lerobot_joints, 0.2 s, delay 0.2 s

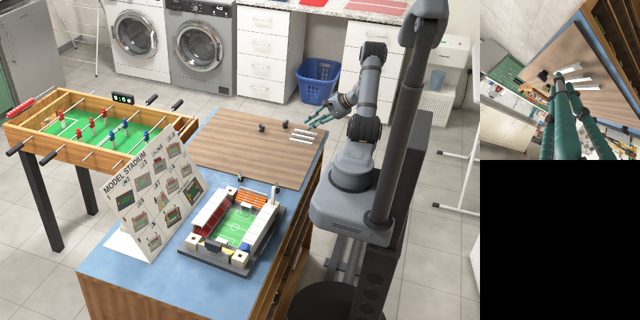R joints 89 -10 43 118 64 53 -74, 330 -477 64, 70 2 -71, -71 0 -70, 25. Torso joints 756. Base. Camera -65 1269 1173, 31 -74 -60, -92 -39 1
{"j1.pos": 89.2, "j2.pos": -9.6, "j3.pos": 42.6, "j4.pos": 117.6, "j5.pos": 64.4, "j6.pos": 52.9, "j7.pos": -74.5, "grip.pos": 20, "t1.pos": 755.9, "forward.pos": 0.0, "left.pos": 0.0, "turn_left.pos": 0.0}

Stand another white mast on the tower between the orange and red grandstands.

{"j1.pos": 89.1, "j2.pos": -9.3, "j3.pos": 43.5, "j4.pos": 118.0, "j5.pos": 66.7, "j6.pos": 52.8, "j7.pos": -77.5, "grip.pos": 20, "t1.pos": 755.9, "forward.pos": 0.1, "left.pos": 0.1, "turn_left.pos": 0.0}
